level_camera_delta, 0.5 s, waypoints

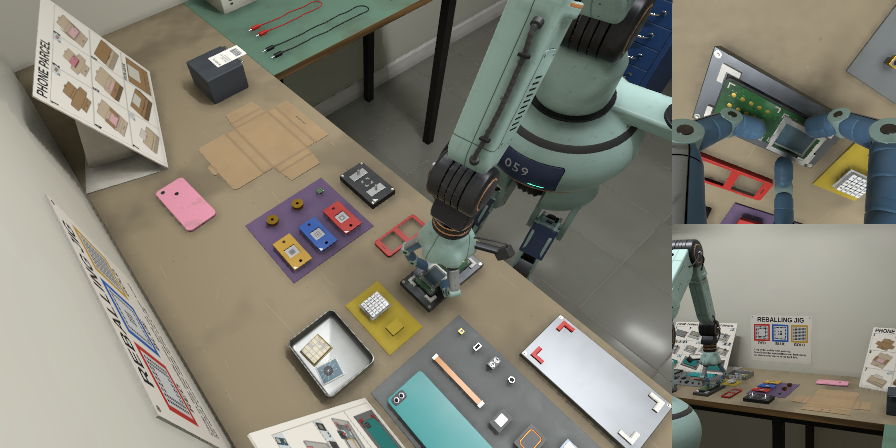R 145 698 382, 0 100 0, -78 0 -62, 40, tips 0 -27 133, 25 14 134, -25 14 133. Base. Camera 1548, -5 81 58, 100 6 0

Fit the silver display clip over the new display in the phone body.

R501505500503501494485t500500500i492498496m508499497
